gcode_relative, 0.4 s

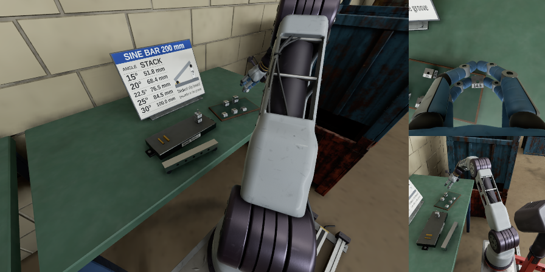R 770 -610 88, 56 -2 -83, -3 -100 1, 0, tips 18 -7 146, 18 7 145, -18 19 146, -18 -17 146. Camera 285 134 480, 55 -50 -67, -67 -74 0

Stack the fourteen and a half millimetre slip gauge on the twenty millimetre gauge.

G91 G1 X-2.2 Y95.5 Z15.0 A-0.2 B-0.2 C0.4 S0.0
